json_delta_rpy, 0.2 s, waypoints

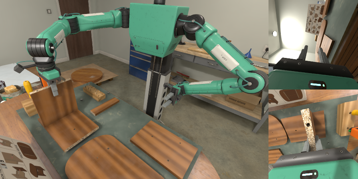R 732 -137 393, -2 -1 -100, -6 -100 1, 16. L 330 266 304, 100 -9 0, 0 -1 -100, 40. Base. Camera 970 473 772, -71 -47 -53, -59 81 6

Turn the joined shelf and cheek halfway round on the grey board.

{"right": {"position": {"x": -1.1, "y": 0.5, "z": -11.8}, "rotation": {"roll": 0.7, "pitch": 0.0, "yaw": -1.0}, "grip": 0.01}, "left": {"position": {"x": -0.1, "y": 0.3, "z": 0.1}}, "base": {"forward": 0.0, "left": -0.1, "turn_left": 0.0}}
